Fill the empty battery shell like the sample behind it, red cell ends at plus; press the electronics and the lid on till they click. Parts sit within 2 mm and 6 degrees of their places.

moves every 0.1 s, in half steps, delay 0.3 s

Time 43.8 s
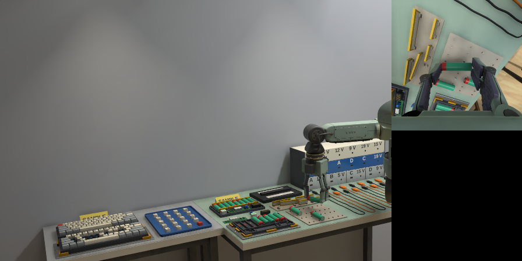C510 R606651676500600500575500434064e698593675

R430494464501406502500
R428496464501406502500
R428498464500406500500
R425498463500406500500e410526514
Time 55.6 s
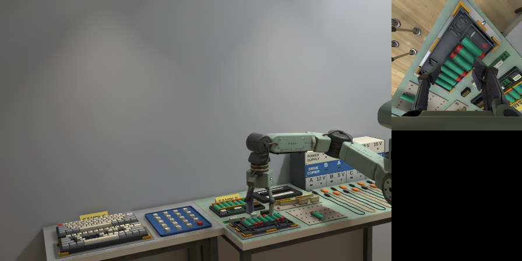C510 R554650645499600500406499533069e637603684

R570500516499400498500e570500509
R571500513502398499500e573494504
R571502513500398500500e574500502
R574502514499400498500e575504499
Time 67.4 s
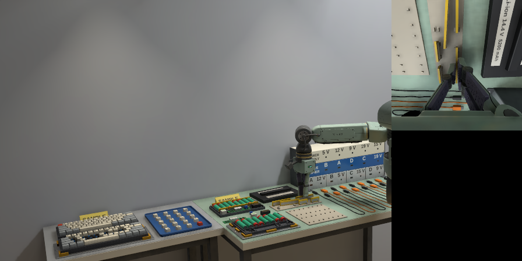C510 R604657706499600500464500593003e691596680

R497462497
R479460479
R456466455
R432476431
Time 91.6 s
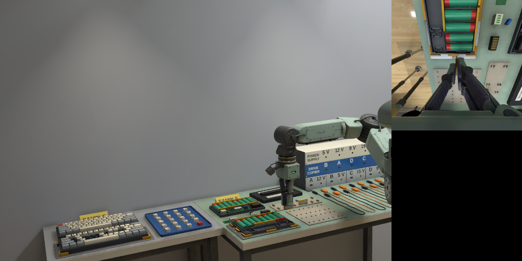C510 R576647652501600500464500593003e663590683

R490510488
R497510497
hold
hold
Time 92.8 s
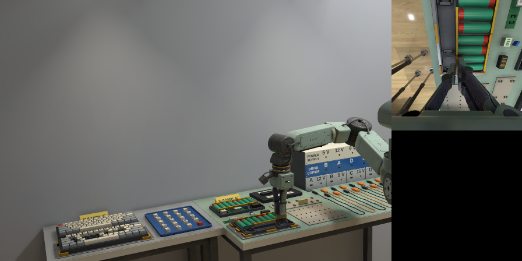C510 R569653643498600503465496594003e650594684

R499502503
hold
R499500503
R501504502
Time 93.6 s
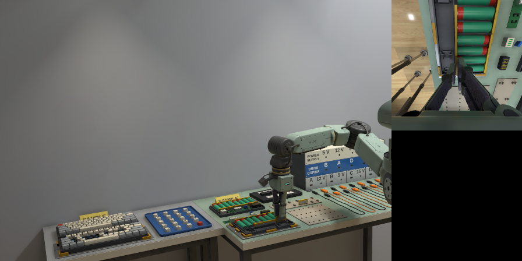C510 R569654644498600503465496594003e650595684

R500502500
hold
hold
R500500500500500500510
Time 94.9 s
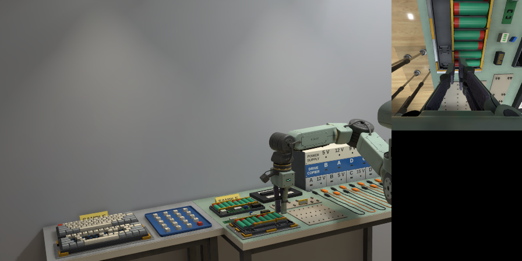C510 R571651648498600503465496594008e653594684

R568498608497500499500
R569502610
R564506603499498498500
R555508587
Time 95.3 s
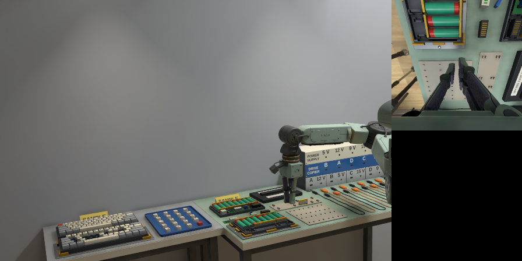C510 R586649671499600501465499594008e675599685

R540510567499500498500
R527512544
R514512525
R505512509
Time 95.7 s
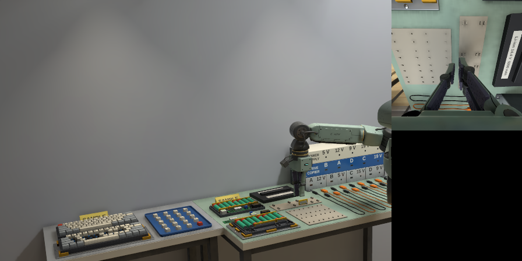C510 R598650690499600500464500593008e687603683

R500508500
hold
R500500500
hold
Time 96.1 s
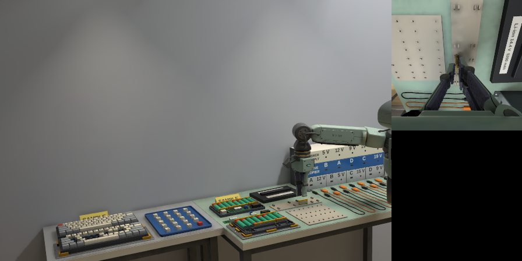C510 R600653694500600500465500594008e689604682

hold
R500506500
R500512500
R500516500
R500514500
R500512500
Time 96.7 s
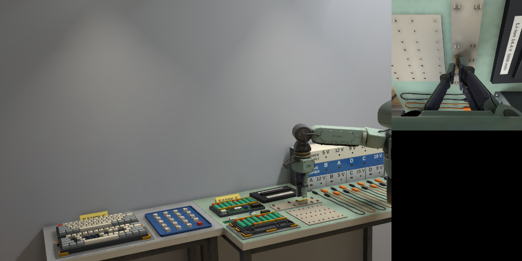C510 R600654694500600500465500594008e689604682

R500510500
R500506500
R500504500500500500492
hold
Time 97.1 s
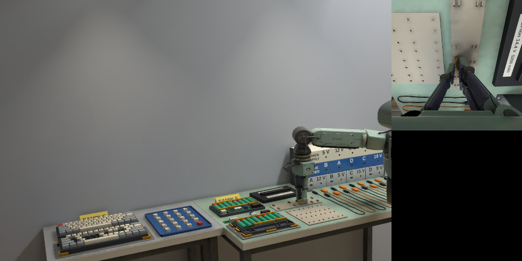C510 R600657694500600500465500594008e689606683

hold
hold
hold
hold
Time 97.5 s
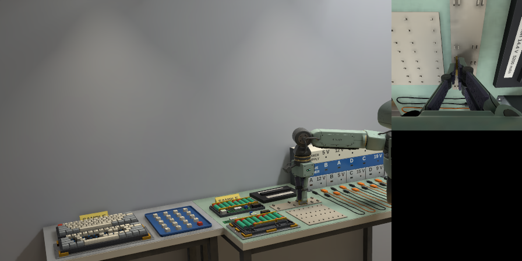C510 R600657694500600500465500594004e689606683

hold
hold
R500496500
R500480500
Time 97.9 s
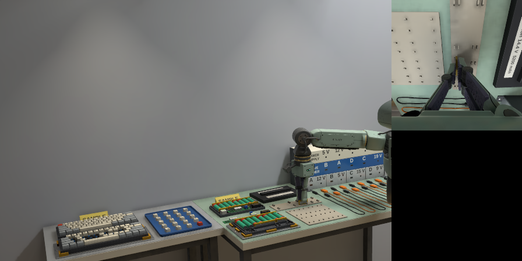C510 R600657694500600500465500594003e689606683

R497462497
R479460479
R458470459
R438480438
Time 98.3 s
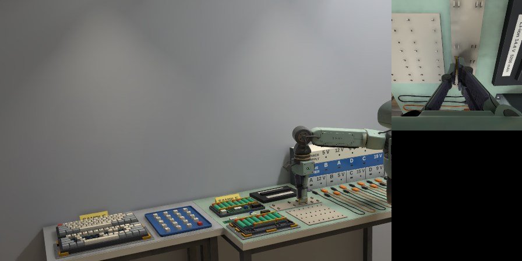C510 R600654694500600500465500594003e689605683

R421486422
R411490413e407486513
R411494411
R411494411
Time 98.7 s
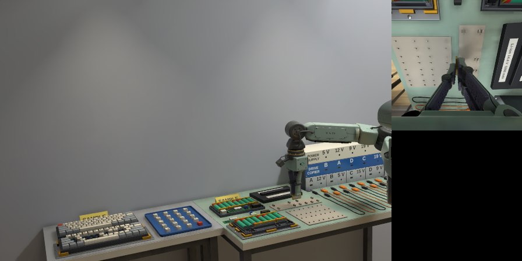C510 R587648681500600500465500594003e676599684

R411496413
R411498411
R411500411
R411502411
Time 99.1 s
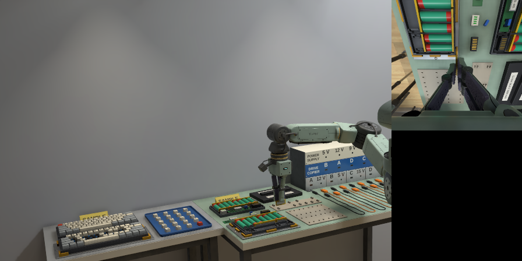C510 R570647664500600500465500594003e660596685

R412504415
R421508424
R436508437
R454510456
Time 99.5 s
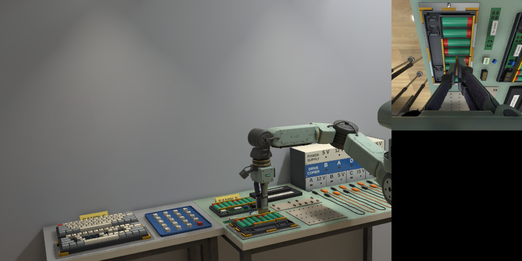C510 R549647643501600500465500594003e631593679

R473510475
R488510489
R497508497
R501506502
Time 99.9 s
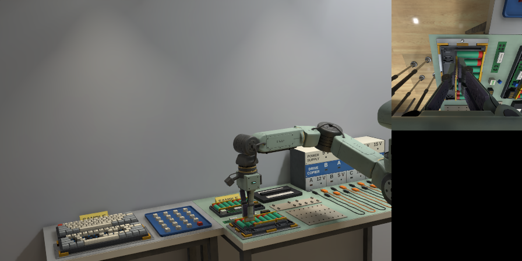C510 R538649632500600500465500594003e618594674

hold
hold
hold
R502506499503500501500
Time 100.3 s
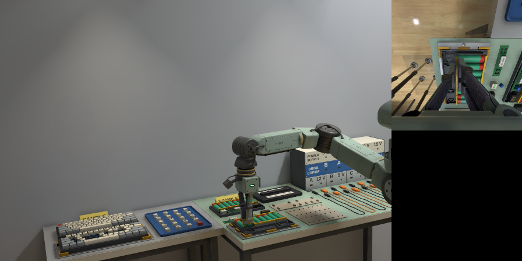C510 R538651632500600500465500594003e618594674

R502514499504500501500
R500516500
R498514501
R499510503501500502500
R501508502
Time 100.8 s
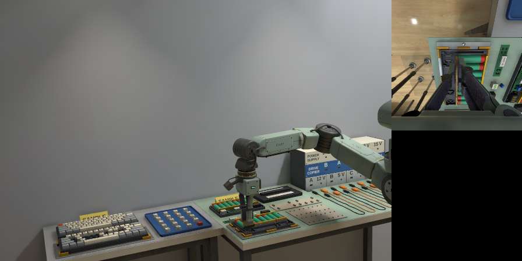C510 R538652632500600502465498594003e618594674

R500508500
R500508500
hold
hold
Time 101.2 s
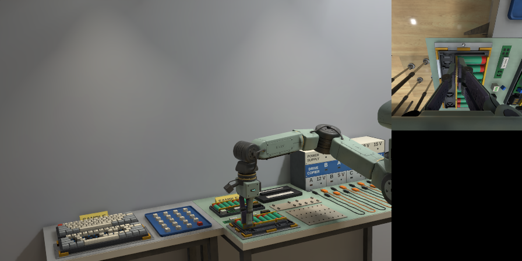C510 R538655632499600502465498594003e618595674

hold
R500500500500500500510
R500500500500500500503
R500494500
R500482500
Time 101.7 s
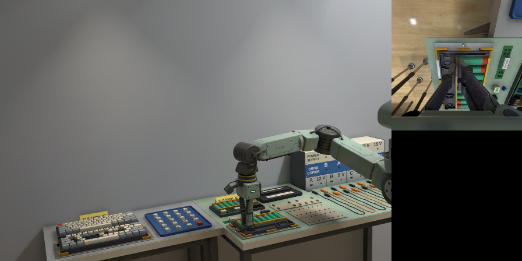C510 R538655632499600502465498594003e618596674

R502476506500490500519
R505478517499474498500
R509484535499452498500
R514490550499430498500
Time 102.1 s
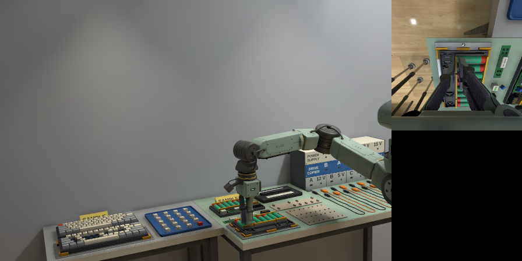C510 R538652633499600502462498593008e619595674

R516494564499414498500
R518498570499406498500
R519500574499400498500
R521504573499400498500
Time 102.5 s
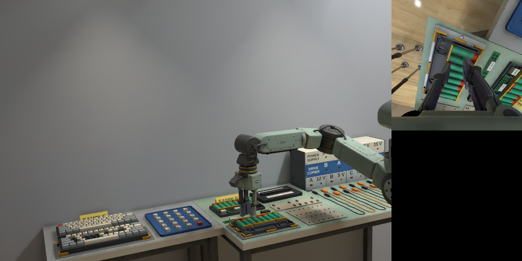C510 R541650643499600501424499565027e624597678

R518508570500408500500
R518512563500420500500
R513514548499442498500
R508516533501466497500
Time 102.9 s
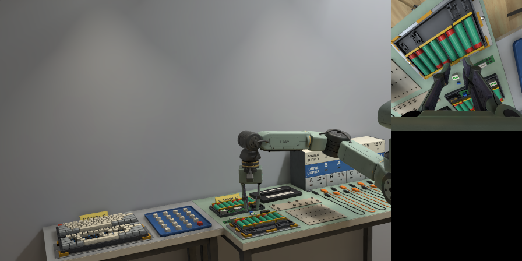C510 R545650658499600500400499499027e631603682

R504518520502482499500
R502514508
R501510502
hold
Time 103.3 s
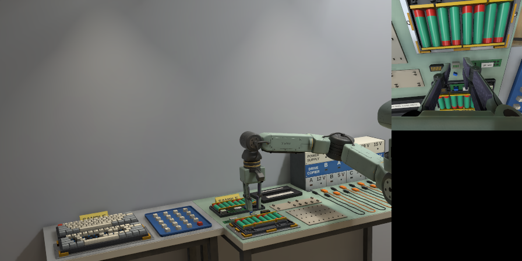C510 R547654666500600500405500469027e634606684

hold
hold
R501506497
R501512497
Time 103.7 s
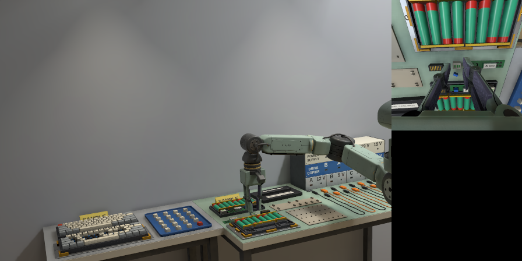C510 R547655667500600500405500468027e635607684

R500516500
R500514500
R500512500
R500510500
R500508500
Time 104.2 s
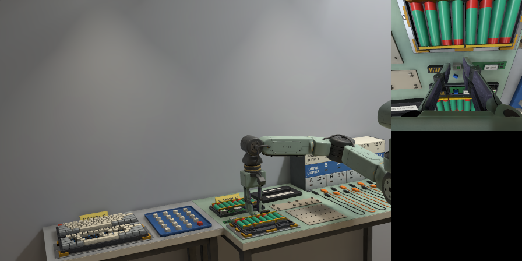C510 R547657666500600500405500469027e635608684

R500504500500500500483
hold
hold
hold
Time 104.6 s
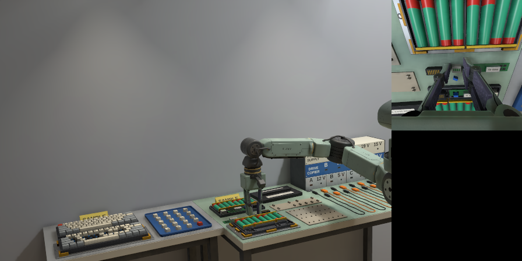C510 R547659666500600500405500469027e635609684

hold
hold
hold
hold
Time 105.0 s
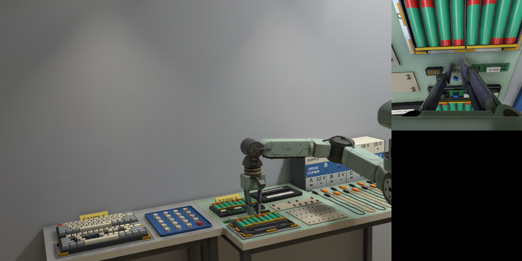C510 R547659666500600500405500469019e635609684

R500498500
R500480500
R499462496
R495454477
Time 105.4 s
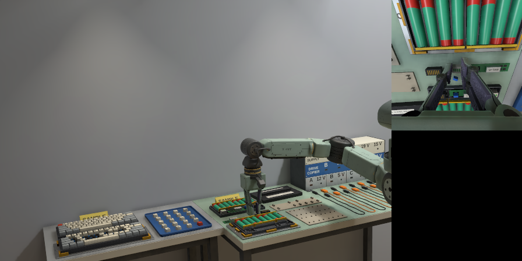C510 R547659666500600500405500469019e635609684

R489460453500498500500
R483470421
R478478398500496500500
R474488386500496500500
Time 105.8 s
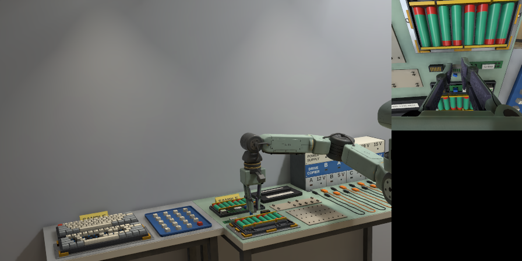C510 R547653664500600500405500469019e634606684

R474496386e438498471
R478504398498498501500
R483508419498496501500
R489510447
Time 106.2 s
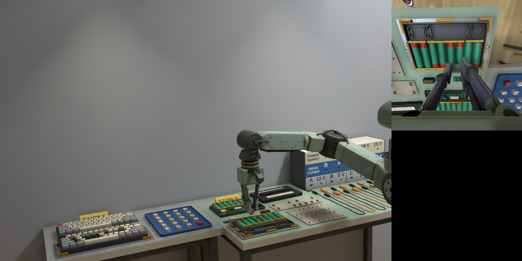C510 R542648641500600501406500466019e621602677

R492514467
R496512487
R499510496
hold
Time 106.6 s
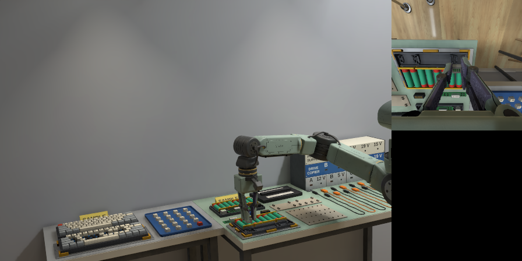C510 R539649626500600500407500464019e614602674

hold
hold
hold
hold
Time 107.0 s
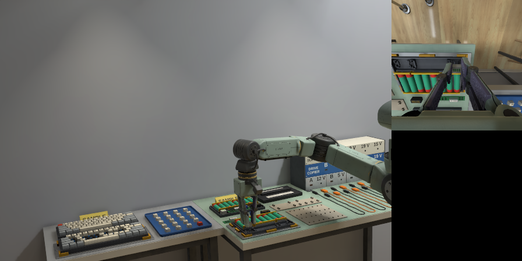C510 R538651625500600500407500464019e613603673

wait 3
R500508500
R500516500
R500520500
R500518500
R500516500
R500514500
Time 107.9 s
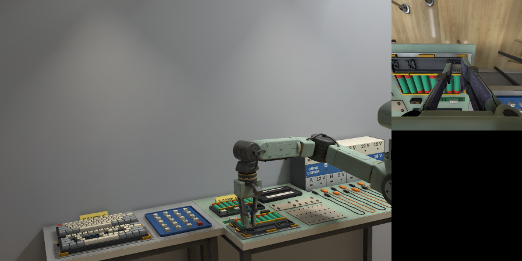C510 R538653625500600500407500464019e613604674

hold
hold
R500512500
R500520500
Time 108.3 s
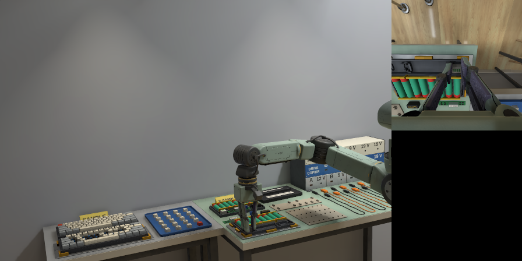C510 R538656625500600500407500465019e613605674

R500526500499500498500
R500530500
hold
hold
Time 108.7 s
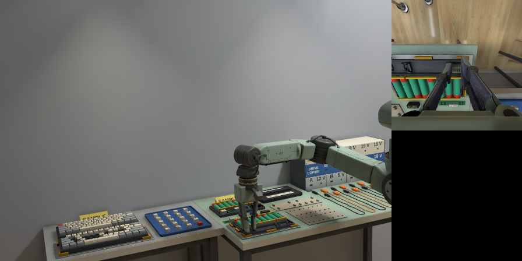C510 R538656625499600500407499465019e613606674

hold
R500514500
R500500500
R500496500
hold
R500496500
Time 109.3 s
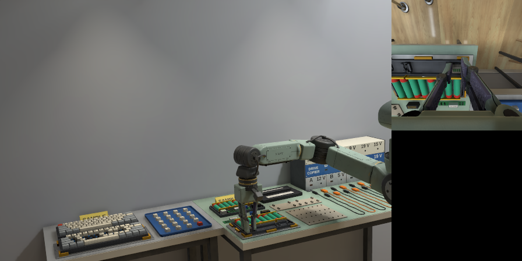C510 R538657625500600500407500464019e613606674

R500496500
hold
hold
R500500500
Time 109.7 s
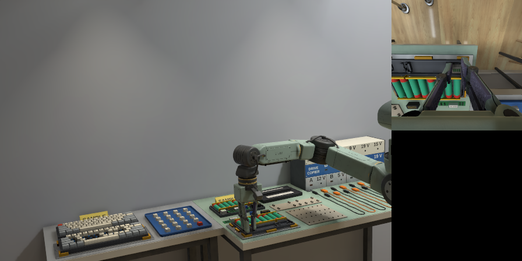C510 R538656625500600499407500464019e613606674

R500502500502500499510
R500502500502500499506
hold
hold
R500498500
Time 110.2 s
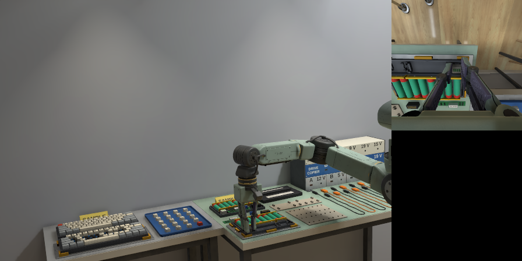C510 R538657625500600500407500464021e613606674

R500484500
R499470504500500500514
R492468528
R483476558
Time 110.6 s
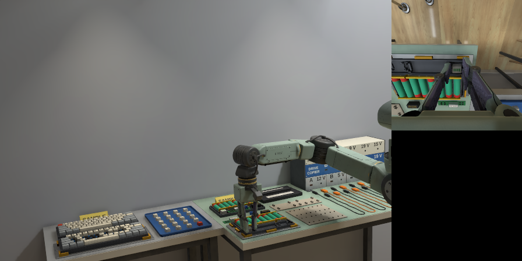C510 R538655625500600500407500464025e613605674

R472488591
R465496614
R465508620
R470518604
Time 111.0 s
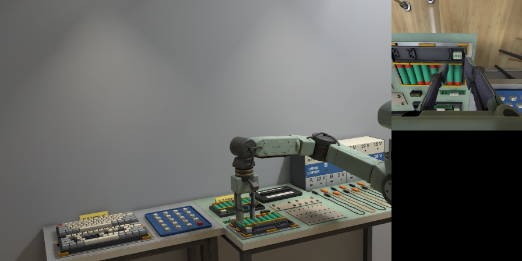C510 R536650633500600500407500464039e614603674

R479524574
R488524542
R493520519
R495514506
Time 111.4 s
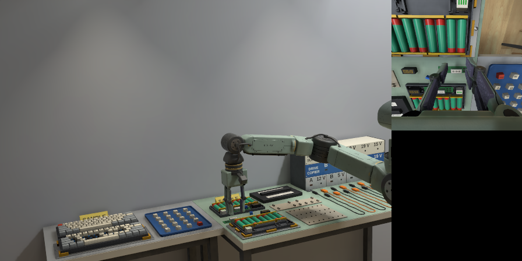C510 R529652656501600499407500464039e616605675

R499508498
hold
hold
hold
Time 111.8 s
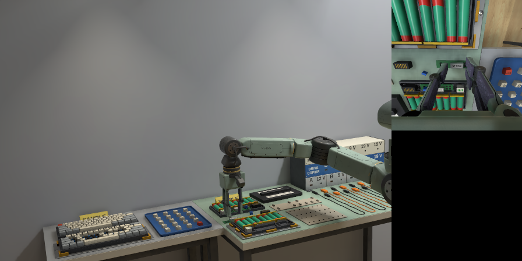C510 R527656660500600500407500464039e615607676

R500506500
R499512498
R499516498
R499516498
R500514500
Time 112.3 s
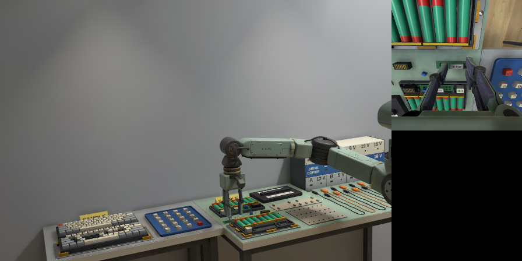C510 R528657660500600500407500464039e616608676

R500510500
R500506500
R500504500500500500483
hold
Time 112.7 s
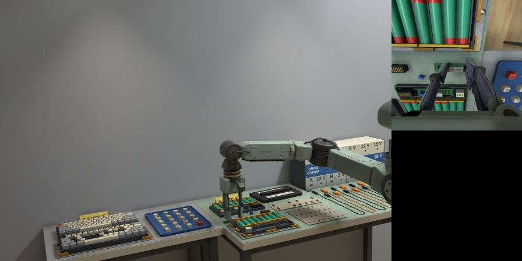C510 R527659660500600500407500464039e615609676

hold
hold
hold
hold
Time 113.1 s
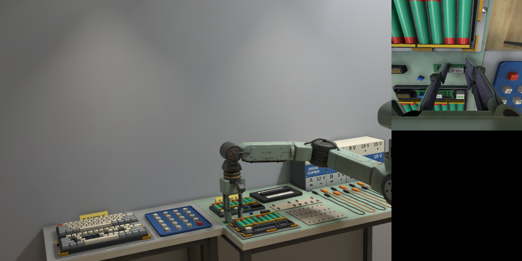C510 R527660660500600500407500464035e616609676

hold
hold
R500498500
R500480500
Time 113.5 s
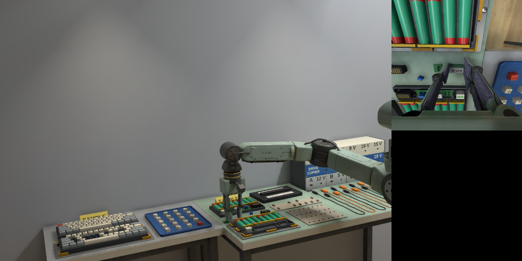C510 R527660660500600500407500464031e616609676

R503460495
R520452477
R540456456
R562468430
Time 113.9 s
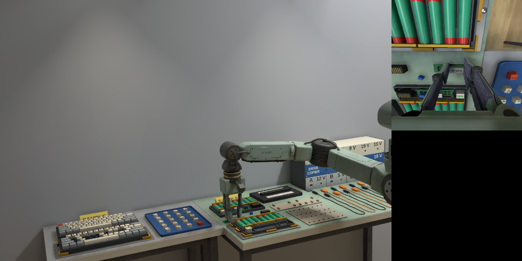C510 R527659660500600500407500464031e616608676

R578480408
R581494405
R574504416497502499500
R554510439
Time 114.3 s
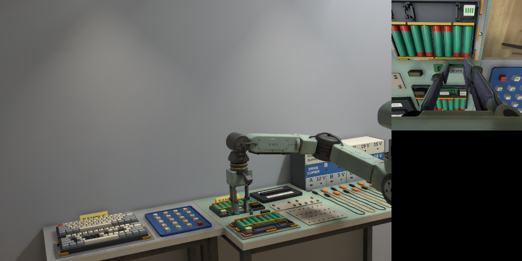C510 R538649648499600501407500464031e623602678

R533514460e506514506
R517514480e501512504
R506514492e501506502
Re501506502
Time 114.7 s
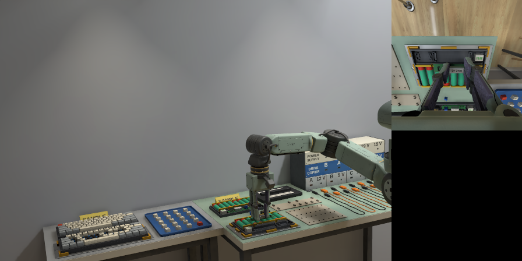C510 R551650633499600501406500465031e627602680

hold
hold
R498508501
R498514501
